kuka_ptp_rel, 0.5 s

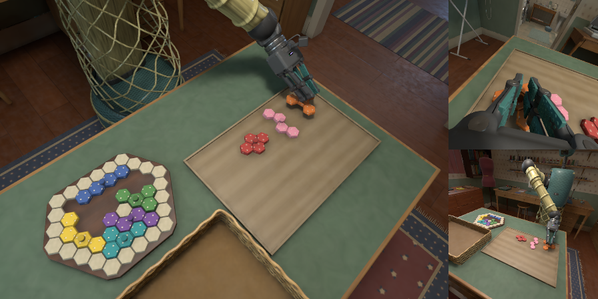R joints 108 13 43 92 32 51 119, 950 0 75, 86 0 -51, 0 -100 0, 13. Torso joints 605. Camera 1124 -613 676, -31 43 -85, 74 67 7

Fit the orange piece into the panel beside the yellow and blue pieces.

PTP_REL {A1 5.49, A2 9.47, A3 -3.06, A4 8.88, A5 -2.84, A6 -0.89, A7 0.17}
GRIP(8.4)
